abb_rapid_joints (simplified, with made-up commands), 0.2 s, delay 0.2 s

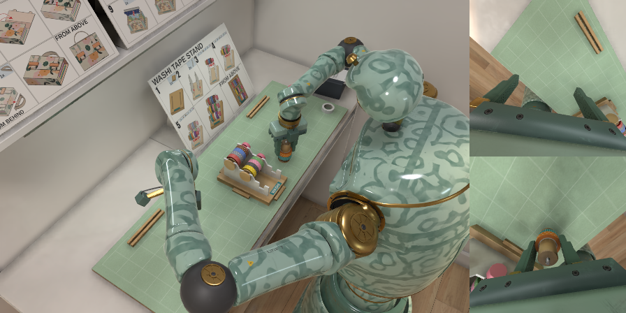R joints 94 43 -95 125 -132 103 -93, 403 -152 56, 0 0 -100, -60 -80 0, 45. L joints 133 64 -118 116 -110 104 -131, 448 320 177, -1 0 -100, 57 -82 -1, 110. Torso joints 251. Base. Camera 36 753 1048, 36 -58 -73, -85 -53 0
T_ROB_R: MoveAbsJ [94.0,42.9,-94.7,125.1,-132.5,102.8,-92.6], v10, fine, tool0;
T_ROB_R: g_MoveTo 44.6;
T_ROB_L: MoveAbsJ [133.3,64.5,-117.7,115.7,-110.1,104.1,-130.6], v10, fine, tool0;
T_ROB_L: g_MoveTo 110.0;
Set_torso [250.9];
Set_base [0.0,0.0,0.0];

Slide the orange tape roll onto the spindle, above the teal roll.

T_ROB_R: g_MoveTo 59.6;
Set_base [0.0,0.2,0.0];
